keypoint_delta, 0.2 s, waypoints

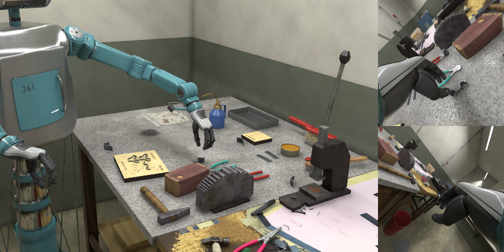R -401 574 1046, 40 88 -25, 83 -46 -31, 24, tips 15 27 125, 24 67 125, 7 66 125. L 64 637 1485, 2 100 -1, -69 2 72, 24, tips 15 -27 124, 23 -66 125, 7 -67 125. Base. Camera 717, 1 35 94, 100 -2 0

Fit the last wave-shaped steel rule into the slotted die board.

R499501500504497499497501501t500500500i500500500m500499500 L508508501489499504499501501t500500500i500500500m500500500 B500500500
